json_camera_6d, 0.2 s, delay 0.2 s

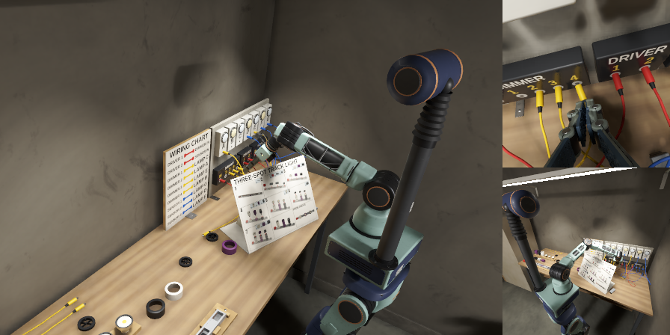R -19 5 1941, -59 55 59, 45 -38 81, 3. Base. Camera 1036, 10 -87 -48
{"arm": {"position": [-0.019, 0.005, 1.941], "rotation": [-0.672, -0.741, 0.020, 0.447, -0.384, 0.808], "gripper": 0.003}, "base": [0.000, 0.000, 0.000]}

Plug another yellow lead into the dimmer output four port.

{"arm": {"position": [-0.022, 0.008, 1.937], "rotation": [-0.657, -0.754, 0.000, 0.441, -0.384, 0.811], "gripper": 0.000}, "base": [0.000, 0.000, 0.001]}
